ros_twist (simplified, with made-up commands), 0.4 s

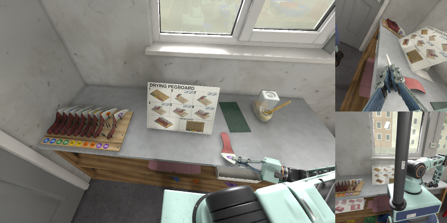R 316 -188 43, 32 91 -28, 64 1 77, 3. Base. Head 6 49. Camera -2 143 761, 66 7 -75, 10 -99 0

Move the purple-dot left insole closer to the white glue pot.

twist: {linear: {x: 0.000, y: 0.000, z: 0.030}, angular: {x: 0.00, y: 0.00, z: 0.00}}
gripper: {position: 0.000}
cmd_vel: {linear: {x: 0.000, y: 0.000}, angular: {z: 0.000}}
head: {pan: 0.00, tilt: 0.00}
